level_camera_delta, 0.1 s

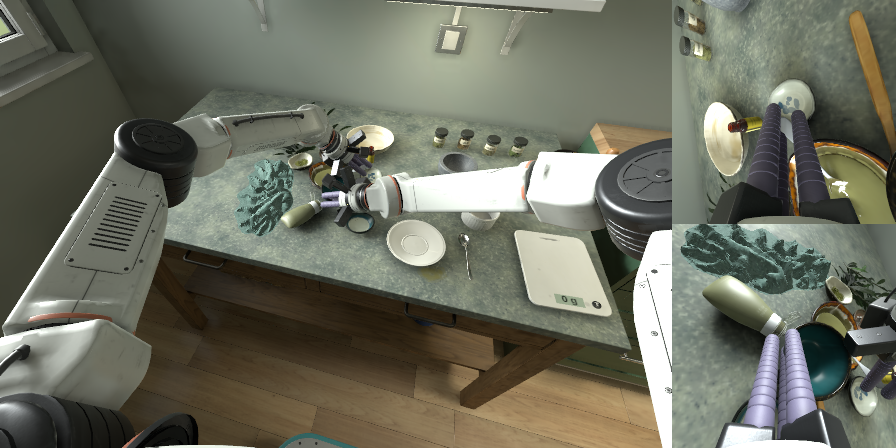R -25 589 592, -61 59 53, -30 -79 54, 11. L 87 597 738, 63 74 24, -21 46 -86, 17. Camera 646, 0 76 65, 100 0 0

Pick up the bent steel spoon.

R500500500500500500489 L495503499500500503494
